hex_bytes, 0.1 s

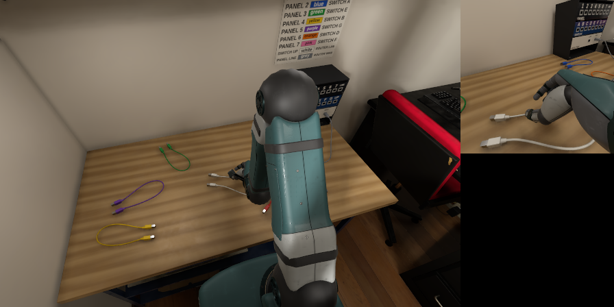R 18 708 521, -59 72 36, 53 0 85, 14, tips 15 26 124, 15 67 126, 6 43 75. Base. Head -15 49. Camera 1562, 0 75 66, 100 0 0

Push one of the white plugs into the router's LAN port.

80A7CB82C8227F77D4DA8800800800800800800800800800800800800800800
